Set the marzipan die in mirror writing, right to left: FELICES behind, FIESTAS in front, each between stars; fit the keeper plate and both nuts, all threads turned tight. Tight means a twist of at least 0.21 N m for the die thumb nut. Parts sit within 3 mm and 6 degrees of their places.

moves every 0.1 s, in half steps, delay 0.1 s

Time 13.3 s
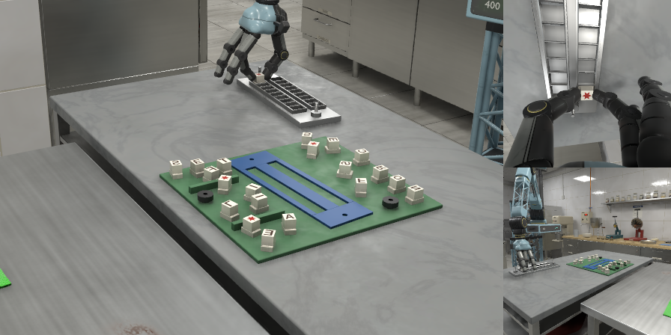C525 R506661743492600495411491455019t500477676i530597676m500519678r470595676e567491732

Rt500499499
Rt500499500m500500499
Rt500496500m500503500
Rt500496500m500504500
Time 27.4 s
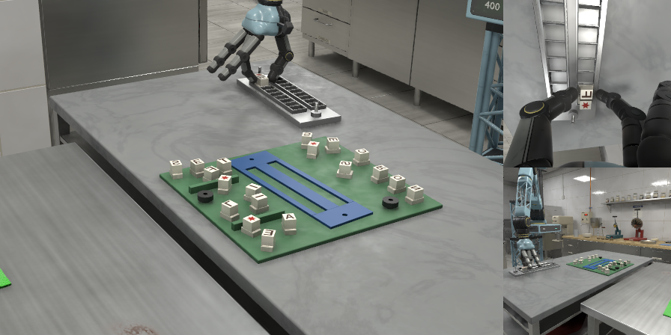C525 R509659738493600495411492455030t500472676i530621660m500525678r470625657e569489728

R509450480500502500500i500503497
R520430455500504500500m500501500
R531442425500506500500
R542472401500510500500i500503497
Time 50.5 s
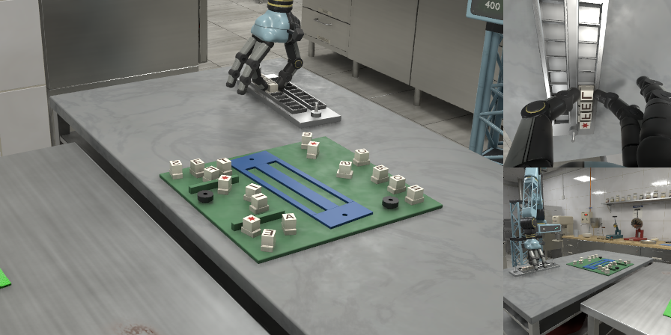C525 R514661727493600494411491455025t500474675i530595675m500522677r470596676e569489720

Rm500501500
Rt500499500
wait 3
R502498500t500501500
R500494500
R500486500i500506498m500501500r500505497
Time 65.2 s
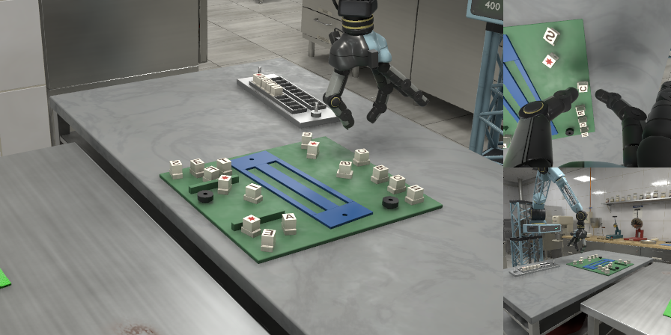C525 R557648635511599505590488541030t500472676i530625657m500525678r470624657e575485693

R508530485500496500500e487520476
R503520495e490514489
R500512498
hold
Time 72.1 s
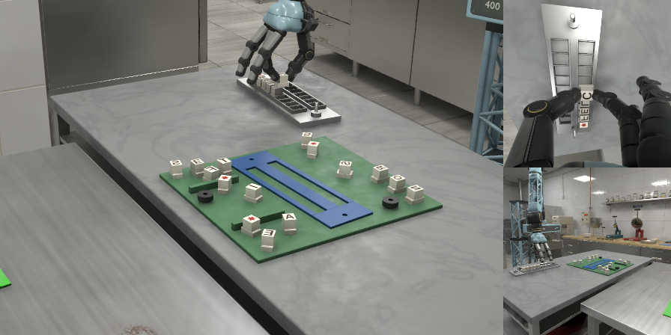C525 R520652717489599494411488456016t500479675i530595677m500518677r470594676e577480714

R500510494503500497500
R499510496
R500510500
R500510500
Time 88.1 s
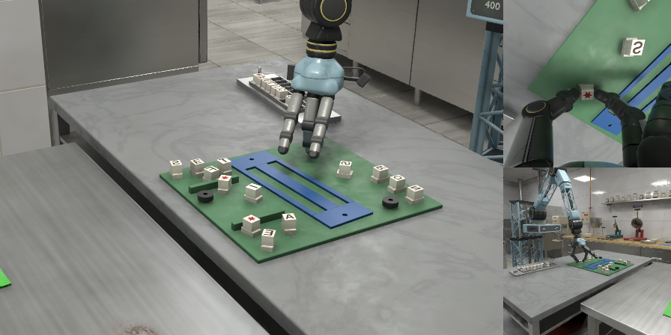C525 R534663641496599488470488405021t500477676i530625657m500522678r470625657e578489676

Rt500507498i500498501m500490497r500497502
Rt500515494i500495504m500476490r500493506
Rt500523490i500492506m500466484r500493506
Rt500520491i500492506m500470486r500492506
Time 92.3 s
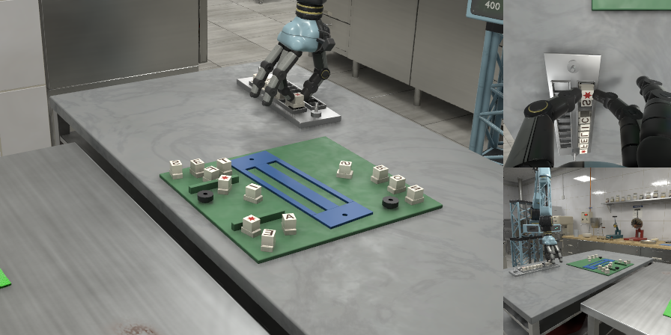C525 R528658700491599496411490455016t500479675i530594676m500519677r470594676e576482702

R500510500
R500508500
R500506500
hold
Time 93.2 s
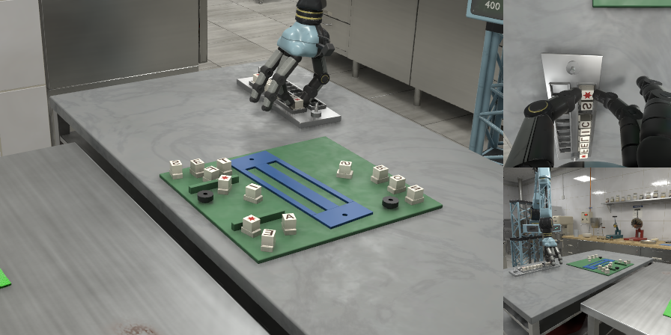C525 R528661700491599496411490455018t500479676i530594676m500520678r470594676e575483703

hold
Rt500499499m500500499
Rm500500499
Rt500496500m500503500
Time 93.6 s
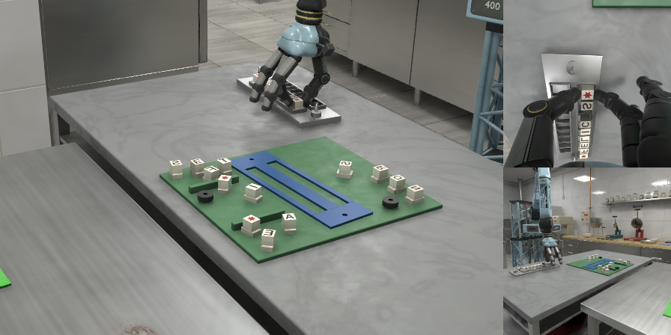C525 R528661700491599496411490455021t500477675i530594676m500521677r470594676e575483703

Rt500496500m500504500
Rm500503500
Ri500514493r500515492
Rt500498500i500517491r500517491
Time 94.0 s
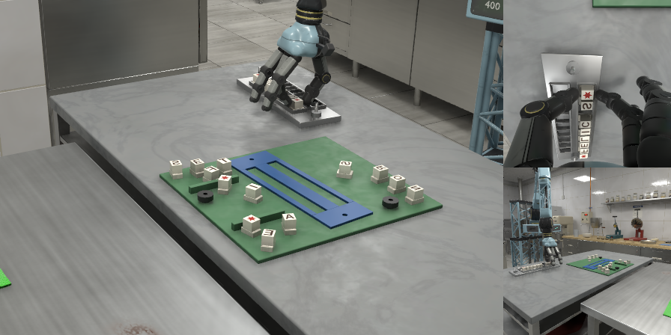C525 R528661700491599496411490455028t500474675i530597675m500525677r470597675e575483703

Ri500521488r500520488
Ri500517488m500501501r500516489
Ri500513490r500513490
R500498500i500508493r500509493
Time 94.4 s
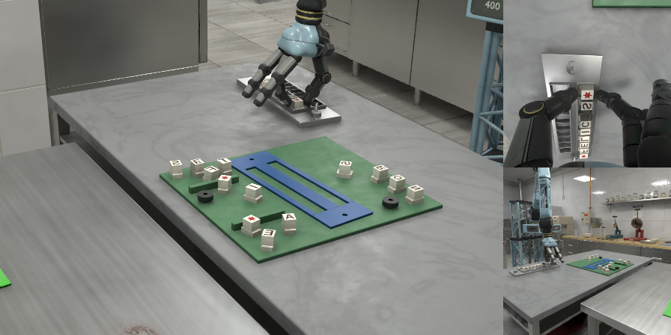C525 R528661700491599496411490455030t500472675i530620661m500526678r470619662e575483703

R500494500r500505495
R502486500
R502478500i500501499
R499460487500504500500i500501499r500505496
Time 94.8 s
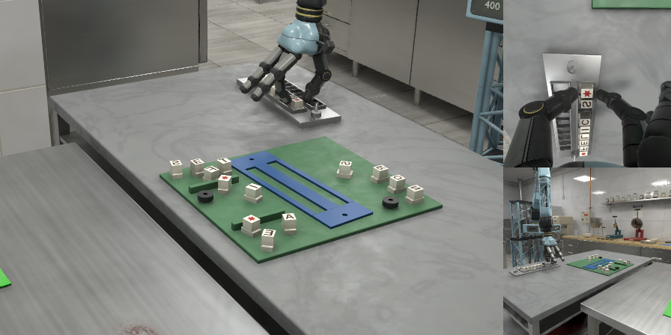C525 R528658700491599495411490455030t500472675i530624657m500526678r470620661e577481702

R494436459500510500500r500505496
R488434427500516500500e555466440
R484464399500520500500e532488438
R479492387500524498500e512510435
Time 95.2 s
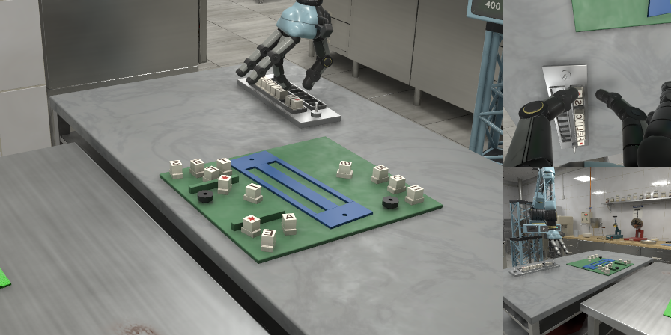C525 R526646686490599496407489465030t500472675i530625657m500526678r470624657e586475692

R479502381500528498500e504518435
R481500380500530500500e503518439
R484498383500532502500e506520436
R482500386500532502500e513524423
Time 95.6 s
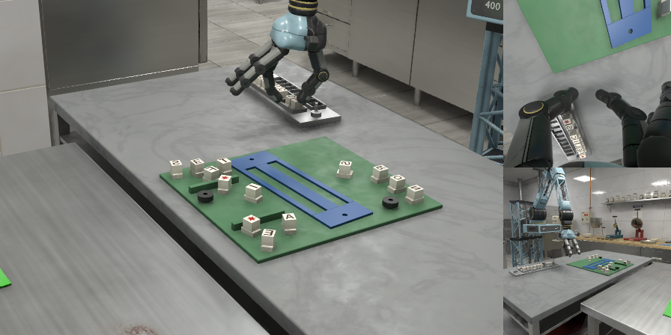C525 R521646660490600499401490487030t500472675i530625657m500526678r470625657e587479678

R482500384500534502500e521530410
R482500382500536502500e526534406
R481500380500536502500e526540406
R480500377500536502500e528544406
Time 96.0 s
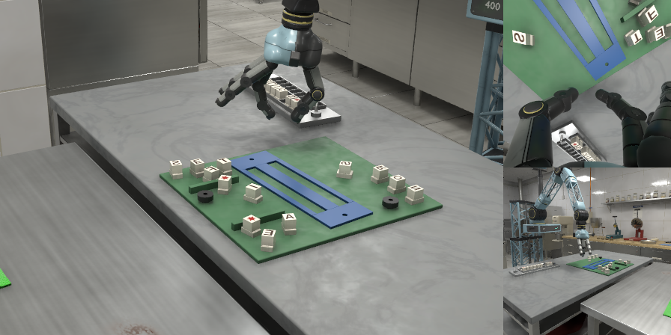C525 R517646635490599501401489513030t500472675i530625657m500526678r470625657e592487658

R480500375500536502500e528550408
R480500375501536502500e526556414
R480500377501536502500e523562419
R480500377500536502500e519566424
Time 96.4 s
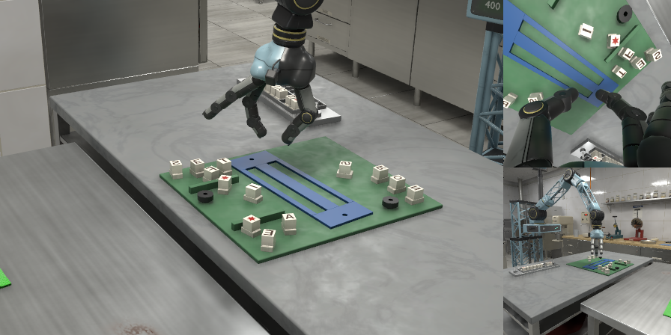C525 R512646608490599505409488540030t500472675i530625657m500526678r470625657e597499639

R480500375500534502500
R480500375500532502500
R480500377500528502500
R479502379498526501500
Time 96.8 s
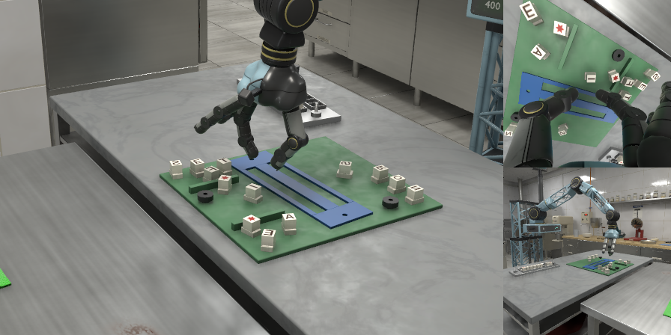C525 R507646582491599508422488561030t500472675i530625657m500526678r470625657e599516625

R479506387498522500500
R481512402500516500500
R488526433500510502500
R493536463
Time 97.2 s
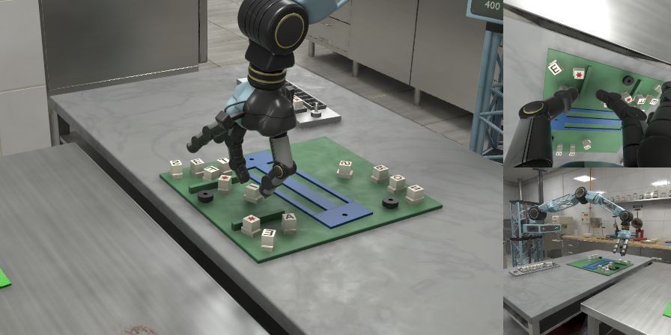C525 R504649561492599510431487571030t500472675i530625657m500526678r470625657e595536618

R497530487
R497520497
hold
hold
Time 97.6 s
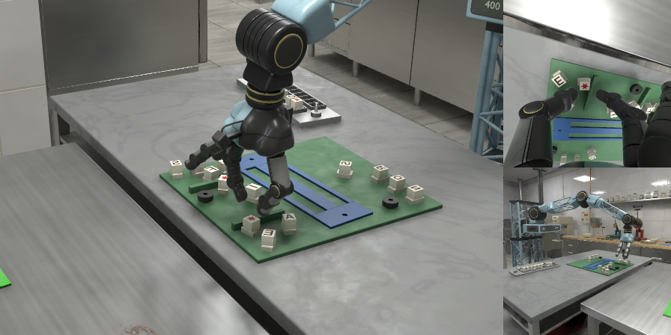C525 R503654559492599510431487571030t500472675i530625657m500526678r470625657e594541617

hold
hold
R501510502
R505524503498500500500
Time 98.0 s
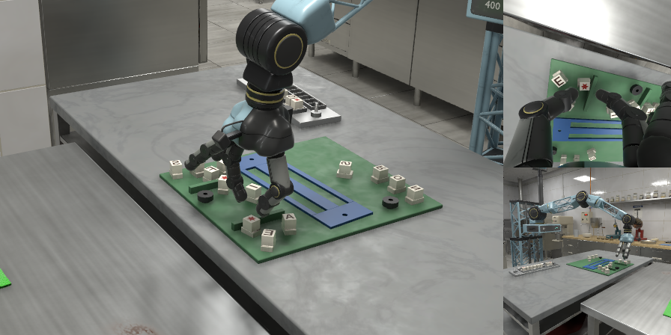C525 R503654559491599509431487571030t500472675i530625657m500526678r470625657e594541617

R503536503
R501538502
R500528500
R500516500
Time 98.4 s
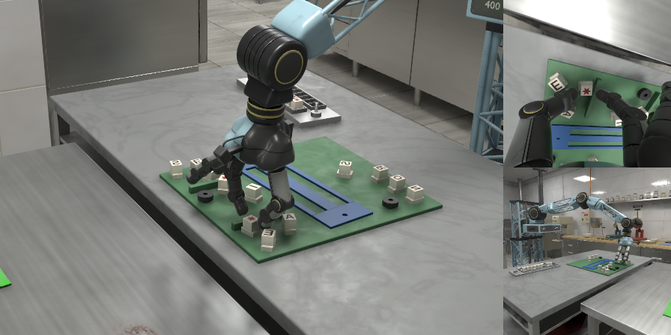C525 R504662559492599509431488571030t500472675i530625657m500526678r470625657e594544617

hold
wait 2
Rt500503501m500496500
Rt500504501m500494500
Rt500504500
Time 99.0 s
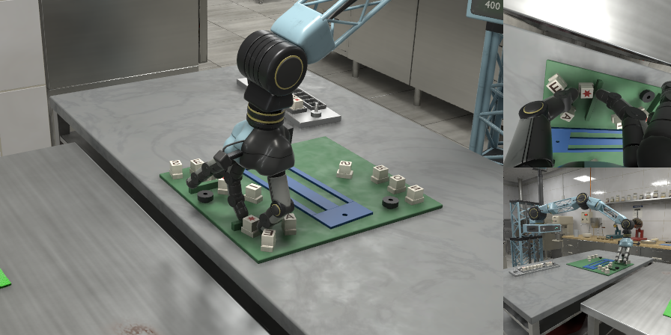C525 R504662559492599508431488571028t500473676i530625657m500524678r470625657e593545617

Rt500506500m500495500
Rt500507498i500498502m500491497r500499501
Rt500514495i500494505m500480492r500496504
Rt500517493i500493506m500473488r500492507
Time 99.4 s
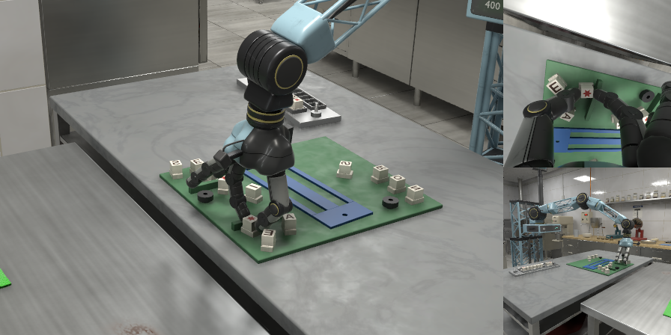C525 R504662559492599508431488571018t500478676i530624657m500519678r470624657e593545617

Rt500514494i500492506m500478490r500492507
Rt500514495i500492506m500479492r500492507
Rt500513495i500492506m500481492r500491507
Rt500512496i500492505
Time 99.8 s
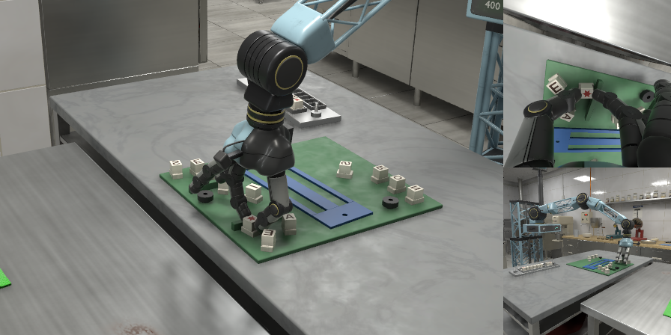C525 R504662559492599508431488571016t500479675i530615665m500518677r470615665e593545617

Ri500492505m500482493r500495503
R500490500i500492505
R500472500i500492505
R501442513500496500500t500511496i500492505m500483494
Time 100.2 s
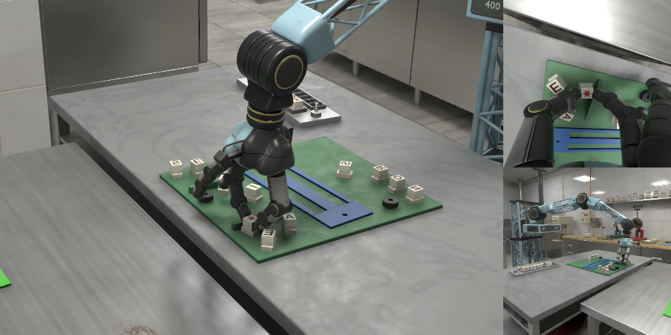C525 R504661559492599508431488571016t500478675i530605671m500518677r470604673e594543617

R502412532500492500500i500492504
R503416561500488500500
R505452594500484500500m500484494
R505488617502482500500t500510496i500497501m500485494
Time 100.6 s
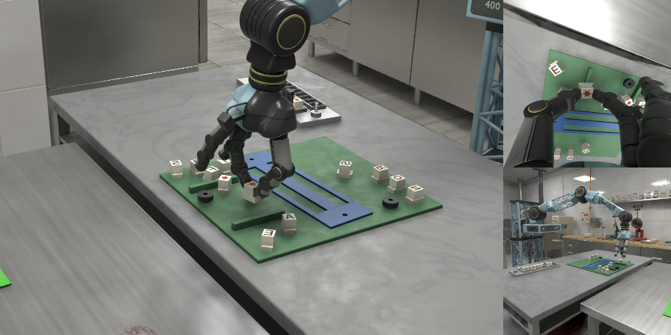C525 R504645569491599507426488566017t500478675i530597676m500518678r470602674e597522622

R507498628502480499500t500510497
R508498630500478498500
R508498632500476500500m500486495
R507498634502474500500t500509497
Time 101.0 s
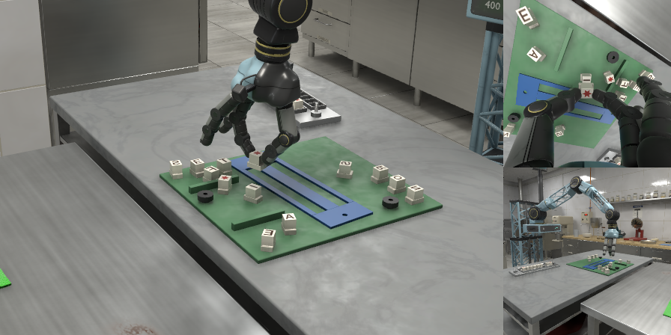C525 R506645596490599505416488553017t500478676i530594676m500518678r470602674e596505634

R507498634502474499500
R508498632500474498500m500487495
R507500634500472500500t500508497m500488496
R507500634502472500500
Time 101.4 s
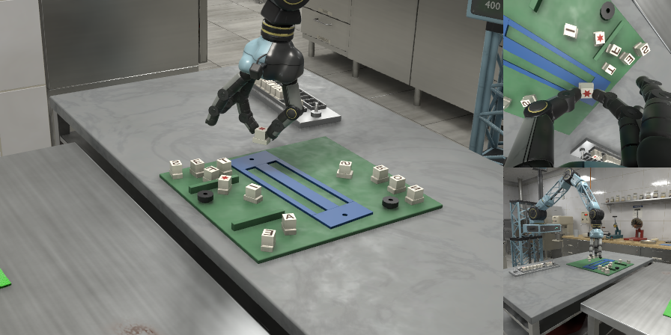C525 R508645625488599503407488535017t500478676i530594676m500518678r470602674e592492651

R508498632502472499500
R506498631500472498500
R506500630500472498500m500489496
R507500628500472500500t500507497
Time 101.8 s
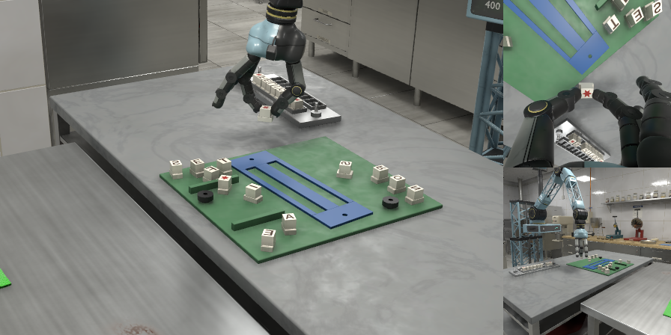C525 R510645653488599501402488514017t500478676i530594676m500518678r470602674e586483671

R507500619500474500500e482476588
R505498617500476498500e486482579
R507498619500476498500t500508497m500487495e489486569
R506500623500474498500t500510497m500486495r500506496e490488564
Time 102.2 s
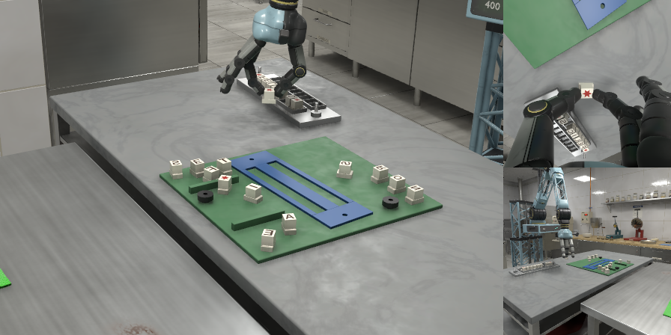C525 R512645679488599499401488494017t500478675i530594676m500518678r470602674e583479689

R505500627500474500500m500485494e491492560
R507500628500476500500e492494558
R506500630502476500500e492496558
R508500632502476500500e490500555
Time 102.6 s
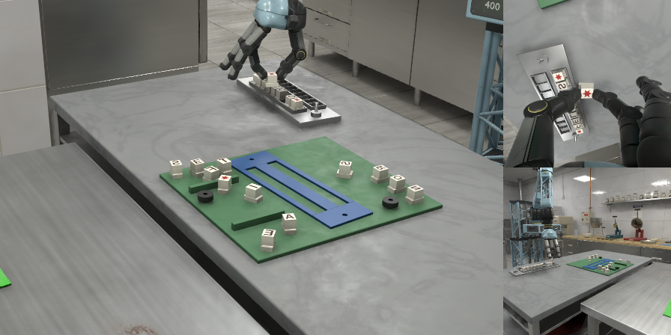C525 R514645707488599496404488476017t500478676i530594676m500518678r470603673e581477703

R506500630500478500500t500509497m500487495e490502564
R506500623500482500500e491502576
R505502617502484499500
R505506609502486500500
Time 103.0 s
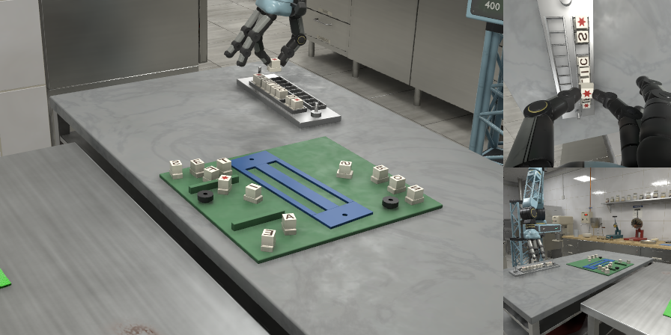C525 R515645734489599495409488461017t500478676i530594676m500518678r470603673e579478718

R503518585500490500500
R504532557500496500500
R502536525
R500524506
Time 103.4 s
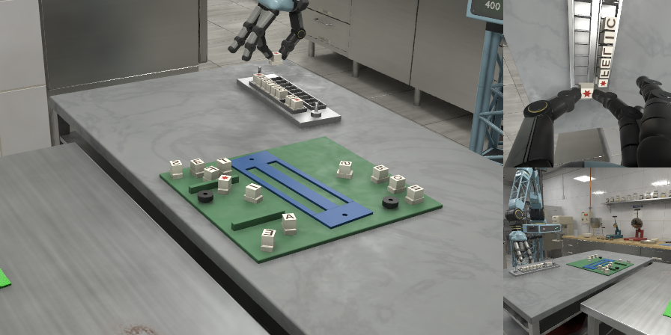C525 R516650750490599494411488455017t500478676i530594676m500518678r470603673e576482730

R500510500
R500504500
hold
hold
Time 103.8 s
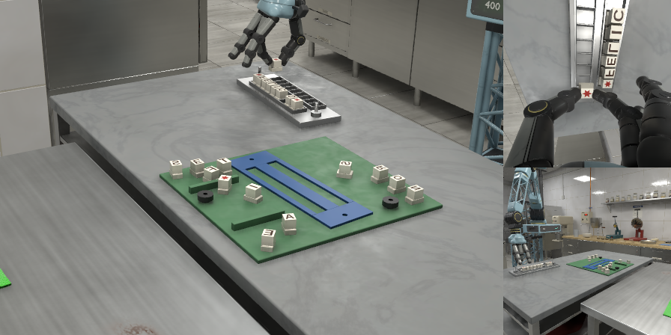C525 R516653750489599494411488455017t500478676i530594676m500518678r470603673e575483731

hold
R500498500500498500500
R500500500
hold
hold
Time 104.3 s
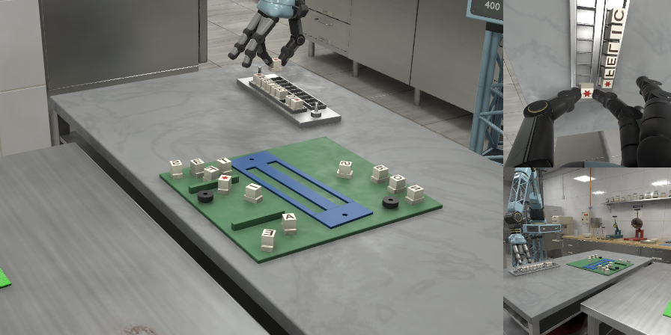C525 R516653750489599494412488455017t500478676i530594676m500518678r470603673e575483731

R505500497499500498500
R507504496497500495500
R505510497
R502516499
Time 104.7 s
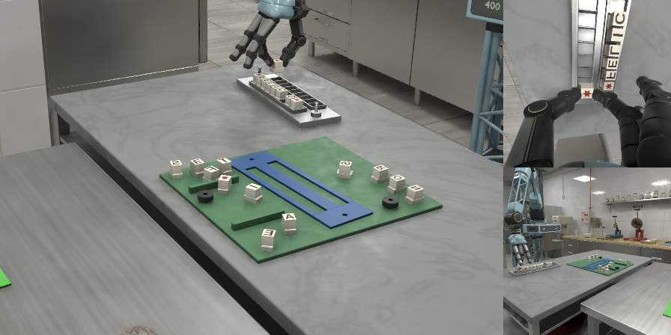C525 R517654750491599493411489455017t500478676i530594676m500518678r470603673e574484731

R502518500
R502518500
R500516500
R500514500
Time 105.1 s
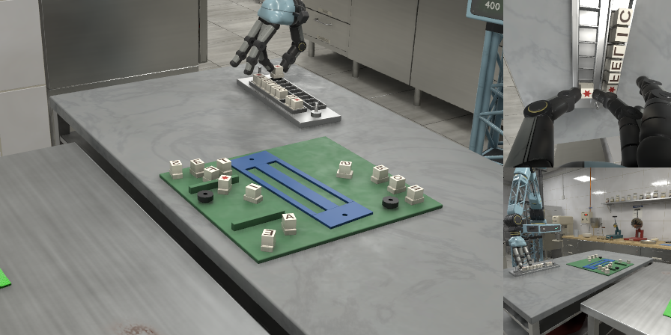C525 R517658750492599493411489455017t500478676i530594676m500518678r470603673e572486732

R500510500
R500510500
R500508500
R500506498
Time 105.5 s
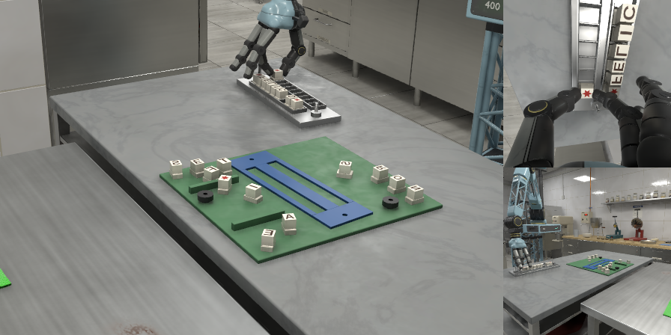C525 R517660750492599493411489455017t500478676i530594676m500518678r470603673e571488733

hold
hold
R500500500
hold
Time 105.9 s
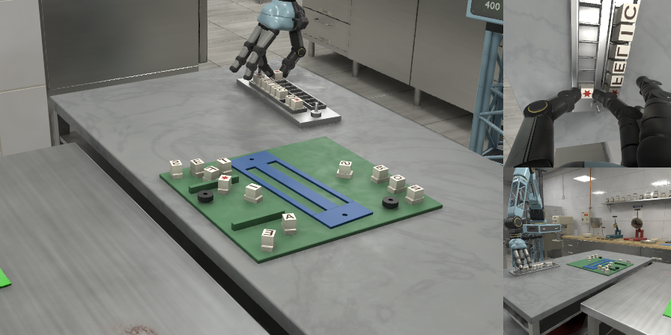C525 R517660750491599493411489455017t500478676i530594676m500518678r470603673e571488733

Rt500507498m500491497r500504498
Rt500502499m500497499r500501499
R502502500t500499500m500501500r500499500
Rr500499501
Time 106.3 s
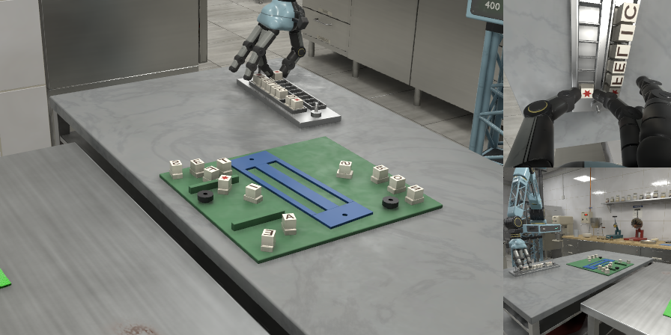C525 R517660750491599493411489455019t500478676i530594676m500520678r470604673e570488733

R500500500t500499500r500496502
Rt500499500m500500499r500497502
Rt500496500i500504498m500503500r500501500
Rt500494500i500513494m500506500r500510494
Ri500517491r500516489
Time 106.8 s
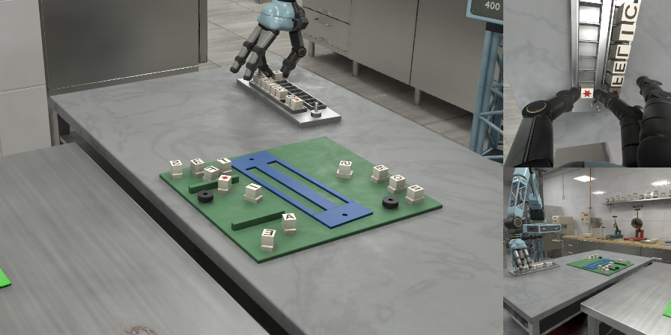C525 R517660750492599493411489455025t500474676i530598675m500523678r470605672e570488733

Rt500498500i500516490m500503500r500511492
Ri500516489r500514489
Ri500514490r500509492
Ri500510492r500509493
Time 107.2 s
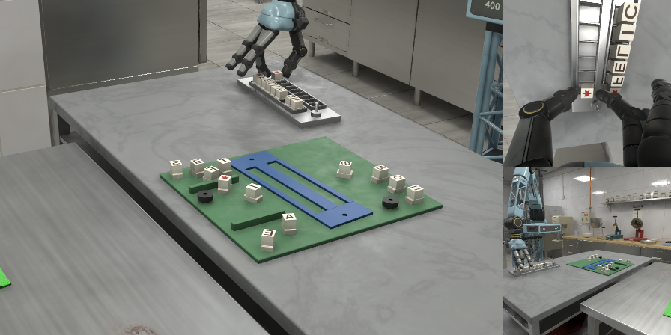C525 R517660750491599493411489455031t500472676i530620661m500526678r470619662e570488733

Ri500505496r500506495
R500498500i500502498
R500494500i500505496
R500488500
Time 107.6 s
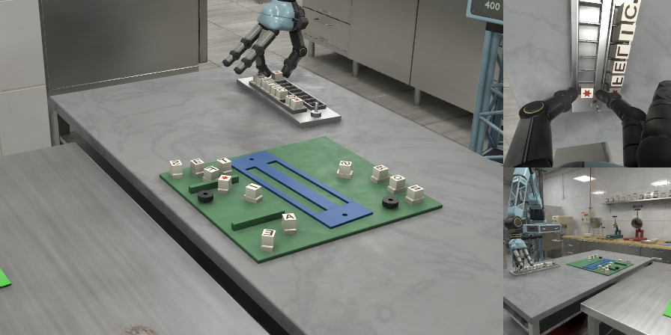C525 R517660750491599493411489455031t500472676i530622659m500526678r470624658e571488733

R502480500i500502498
R501468494
R500446467500508500500
R500432436500516500500
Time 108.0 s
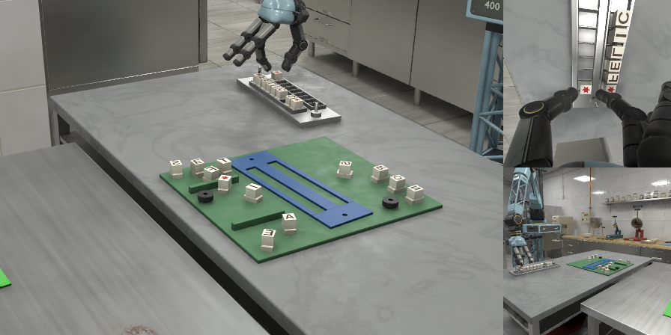C525 R517653747491599493410489457031t500472676i530625657m500526678r470624658e575483729

R498450402500524500500e532464423
R498482386500530500500e519480435
R498500380500532498500e509492442
R498500380500532498500e507496440
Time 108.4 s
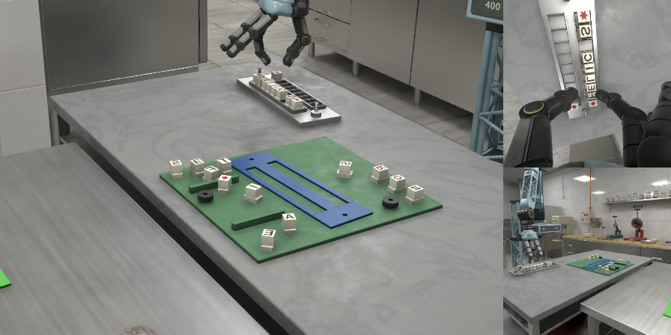C525 R516647725490599495403489477031t500472676i530625657m500526678r470624658e580477715

R499498380500534500500e508498436
R498498384500536500500e508500434
R498500388500536500500e509502432
R499500390500536500500e509506432
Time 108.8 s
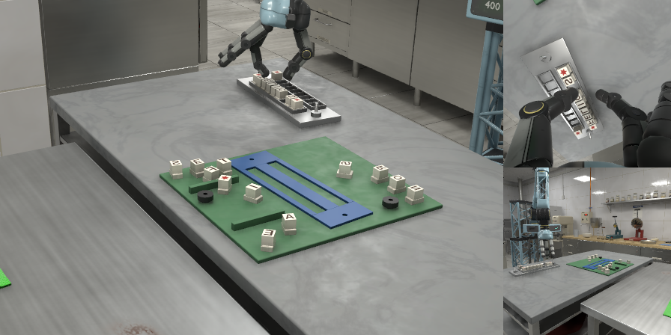C525 R516646700489599498401489502031t500472676i530625657m500526678r470624658e581477700

R499500390500538500500e509508432
R498498392500538502500e511508433
R498500392500538500500e510512435
R498500392500538500500e510516435
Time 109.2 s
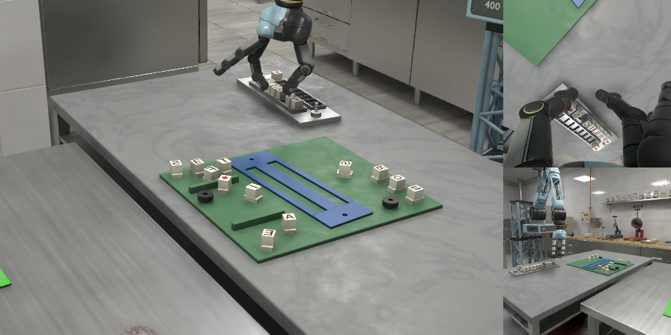C525 R515646676489599502405489530031t500472676i530625657m500526678r470624658e583479685

R498500394500540500500e515518425
R498498394500540500500e522522415
R499500390502540500500e526526406
R499500384502542500500e529532402
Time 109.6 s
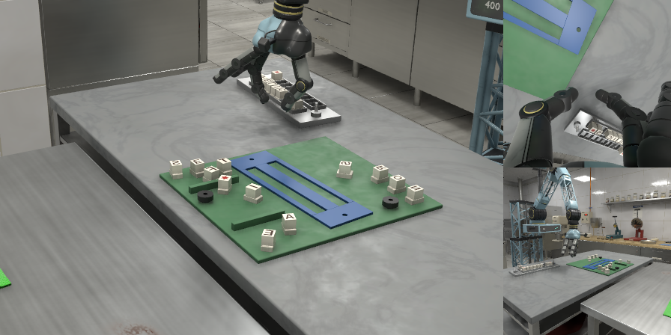C525 R514646653490599506419489557031t500472676i530625657m500526678r470624658e587484667

R496500377500546500500
R497500373500548500500
R498500371500546500500
R498500371502546500500
